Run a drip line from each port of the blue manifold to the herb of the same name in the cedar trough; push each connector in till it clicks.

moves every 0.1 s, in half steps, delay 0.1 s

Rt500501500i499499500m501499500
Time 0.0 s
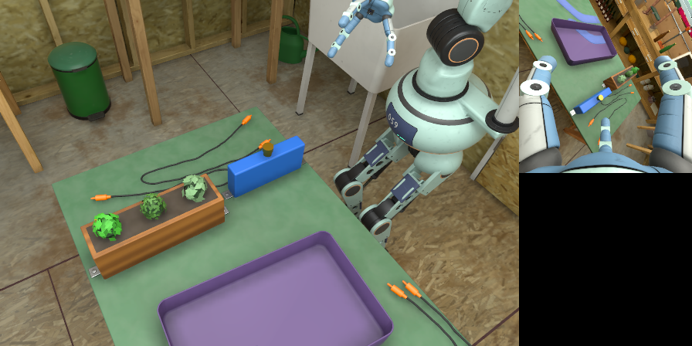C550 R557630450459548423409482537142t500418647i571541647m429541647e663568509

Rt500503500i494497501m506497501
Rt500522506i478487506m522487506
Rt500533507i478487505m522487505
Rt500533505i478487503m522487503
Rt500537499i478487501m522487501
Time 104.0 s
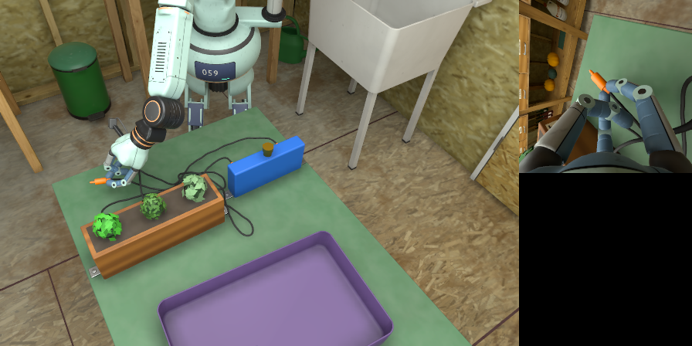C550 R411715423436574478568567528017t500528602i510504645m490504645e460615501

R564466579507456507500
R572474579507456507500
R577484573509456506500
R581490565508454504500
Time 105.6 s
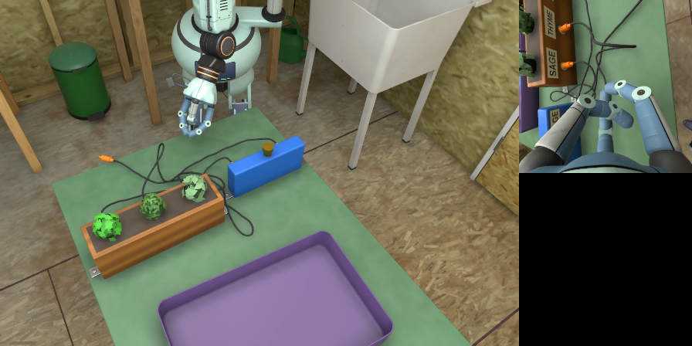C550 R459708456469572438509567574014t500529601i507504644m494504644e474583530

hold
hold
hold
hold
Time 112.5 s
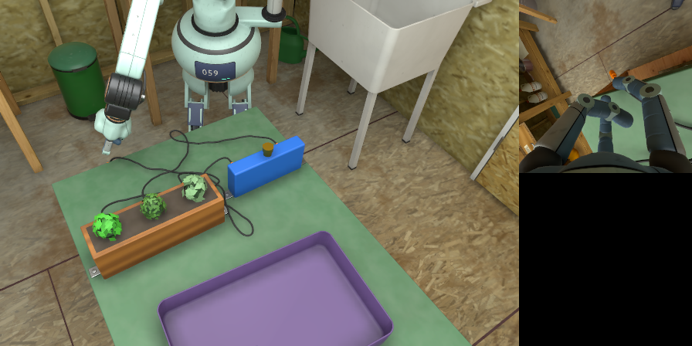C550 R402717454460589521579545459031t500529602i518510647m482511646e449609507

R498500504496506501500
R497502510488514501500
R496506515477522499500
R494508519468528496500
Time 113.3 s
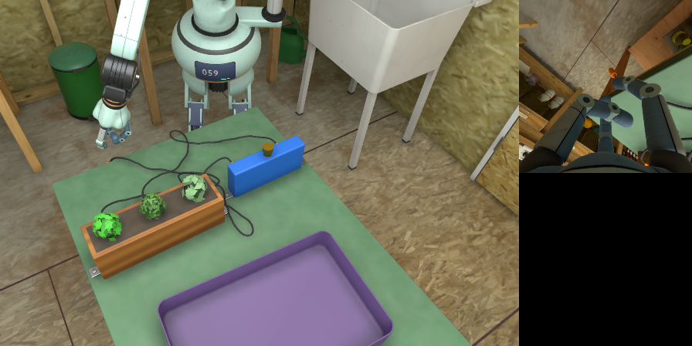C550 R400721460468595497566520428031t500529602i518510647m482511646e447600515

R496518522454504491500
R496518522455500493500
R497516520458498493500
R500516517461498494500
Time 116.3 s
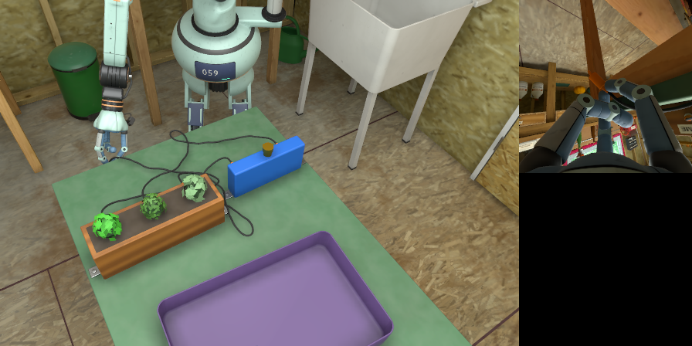C550 R397740456490578438561456434017t500529602i509502645m490503645e427610515

Ri482497490m516496491
Rt500500499i483499491m516498491
hold
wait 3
R497484502
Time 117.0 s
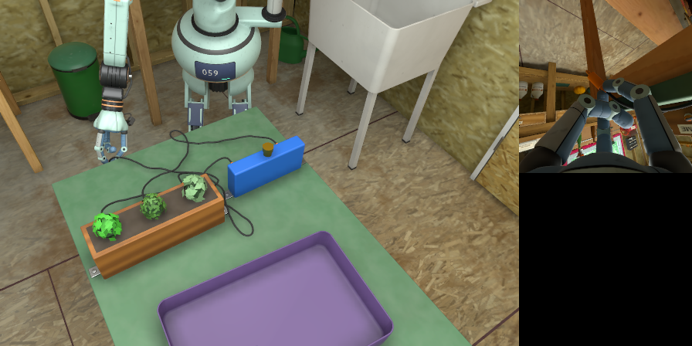C550 R397740456490578438561456434015t500529601i508499644m491500644e427610515

R495466506498498501500
R499446508499492508500
R505432506498484514500
R510432500497478520500
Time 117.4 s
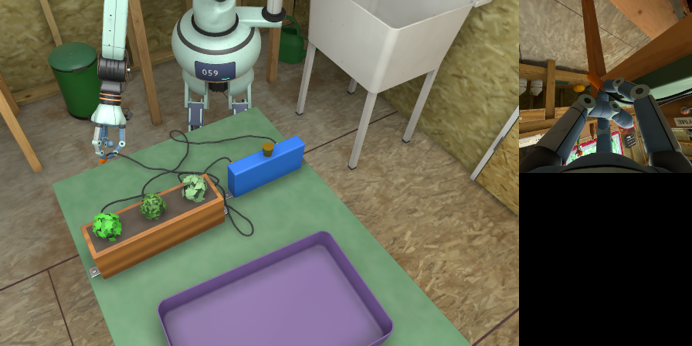C550 R396733457489577438564457436015t500528602i508499644m491500644e429605519

R516442496496474522500
R522452489496472522500
R527460486496472522500
R531466485495472521500
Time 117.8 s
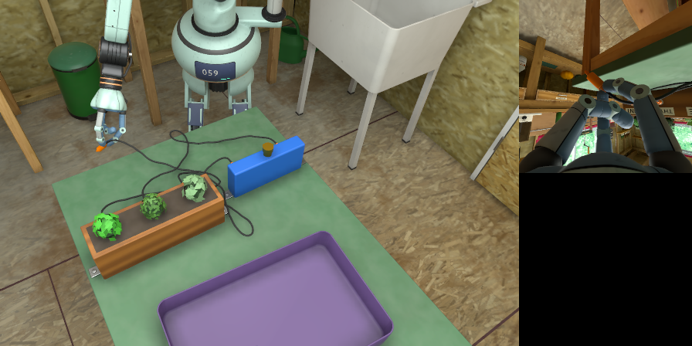C550 R400720456489574434580467450015t500529601i508499644m491500644e435595524

R536470484495472521500
R539476486495472521500
R544478486494470519500
R545482487494470519500
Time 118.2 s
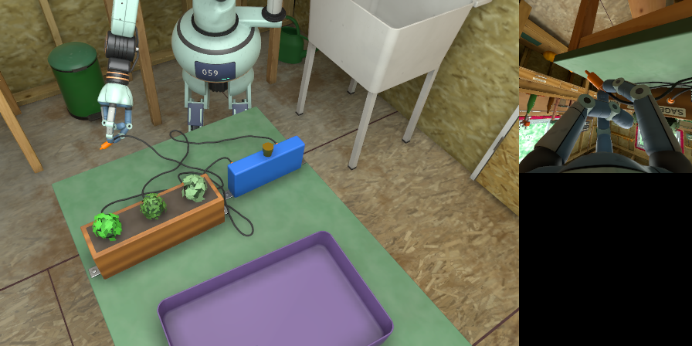C550 R406713453491571430592479467015t500529601i508499644m491500644e440591526

R548484488495470521500
R550486491494472519500
R551488493494472519500
R551490493495470521500
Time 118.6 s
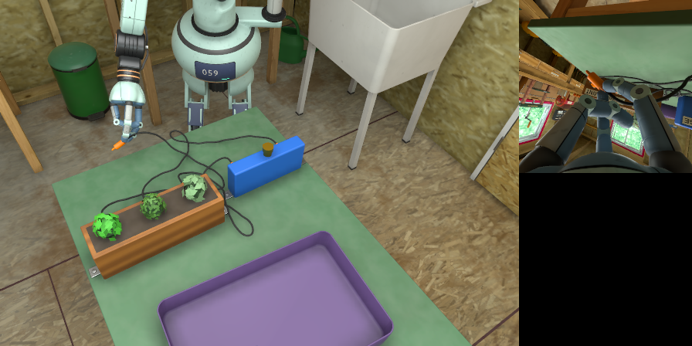C550 R418709450498567425600495492015t500529601i508499644m491500644e444589526

R553490492495470521500
R551490493494472519500
R553492494494472519500
R554494496495470521500
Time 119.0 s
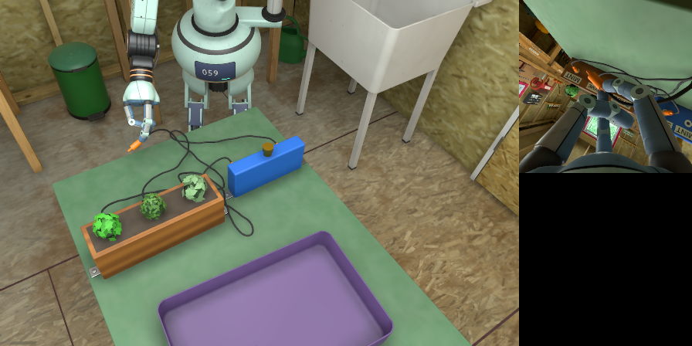C550 R430707449504564423599510514015t500529601i508499644m491500644e448588527

R554494496495470521500
R555496498495472521500
R553498499495472521500
R552498500495472521500
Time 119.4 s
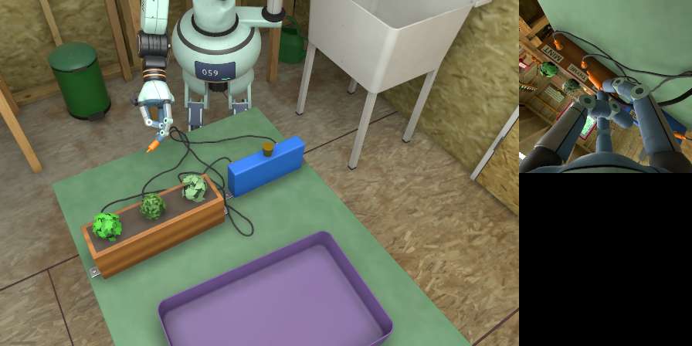C550 R440705448510562422592525532015t500529602i508499644m491500644e452587527

R553498502496470522500
R552502504498470521500
R549504507498472521500
R547504508496472522500
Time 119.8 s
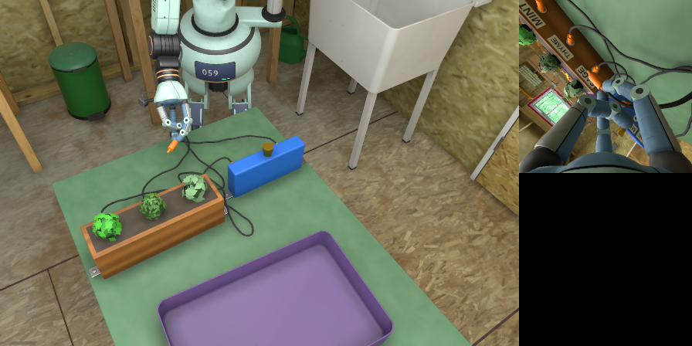C550 R452705448516562424577540549015t500529601i508499644m491500644e456586527

R547506511498472521500
R545508512497472520500
R544510513497472520500
R544512513498470521500
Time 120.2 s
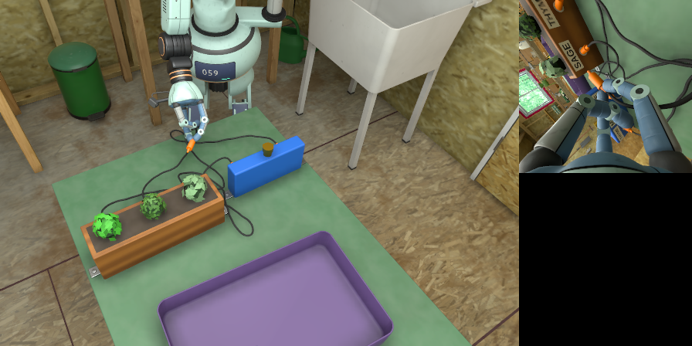C550 R463706450522564427558552563015t500529601i508499644m491500644e460586526

R545510515499470523500
R543510516498472521500
R543512516498472521500
R542514514498472521500
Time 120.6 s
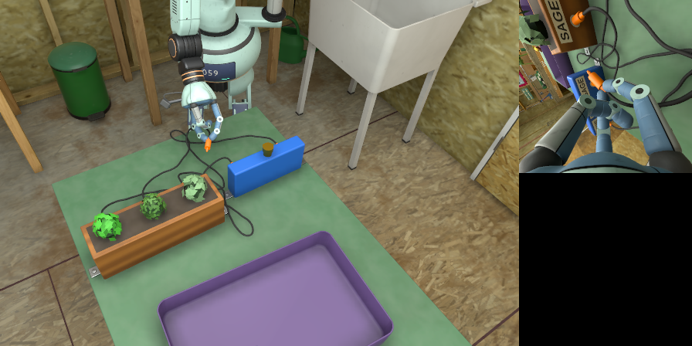C550 R473709453527567431533561572015t500528602i508499644m491500644e463585526

R542512514498472521500
R542512514498470521500
R542514514498470521500
R543514511497472520500
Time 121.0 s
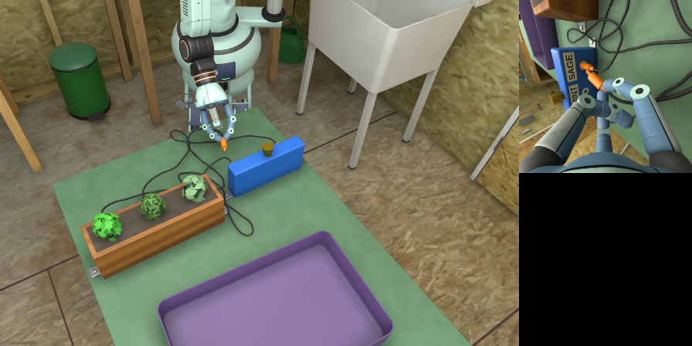C550 R483712457530571437503566575015t500529601i508499644m491500644e467586526

R544514510498472518500
R545514507500470520500
R544516503498472521500
R542518497497476517500
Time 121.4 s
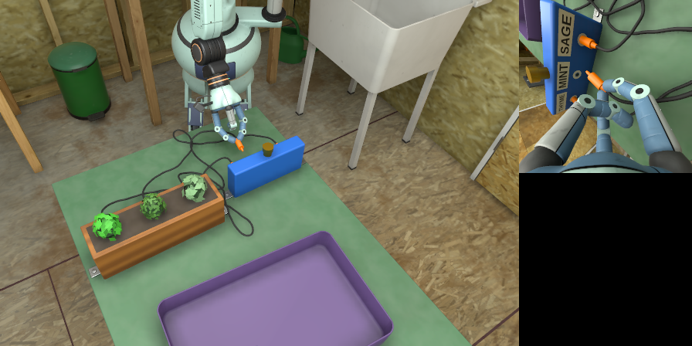C550 R493715459532575442476565572015t500528602i508499644m491500644e471586525

R539518489499480513500
R527512483
R516508484
R507504490500500500500
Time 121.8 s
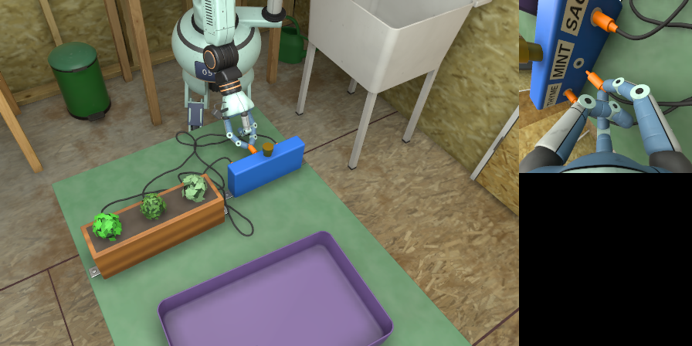C550 R501719457532578446460563567015t500529601i508499644m491500644e476589522

hold
hold
hold
R502500496497502500500
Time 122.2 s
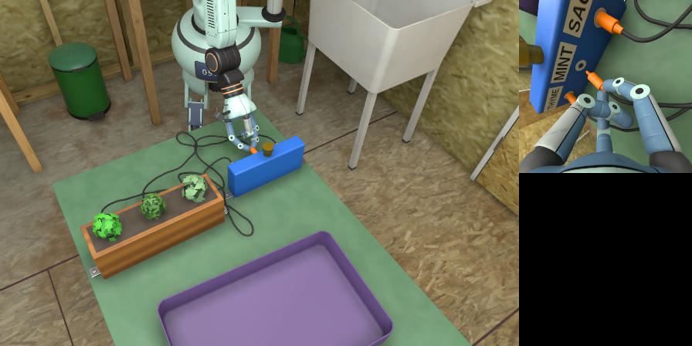C550 R502719456532578446460563567015t500529601i508499644m491500644e476590521

R505498489496504498500
R506498488496504498500
R507500490499504498500
R504500495499502498500
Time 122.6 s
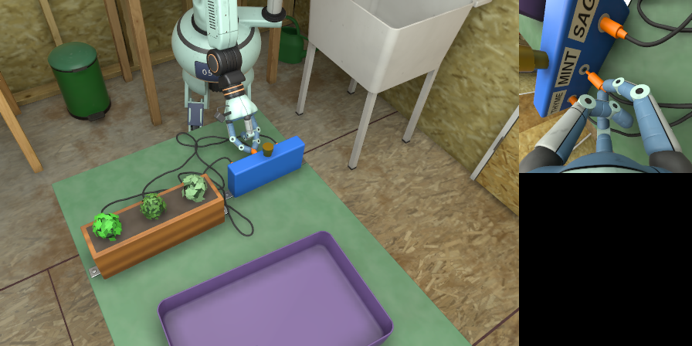C550 R503719454532576444463565567015t500529601i508499644m491500644e477590520

R502500499
hold
hold
R503502498
R505502497
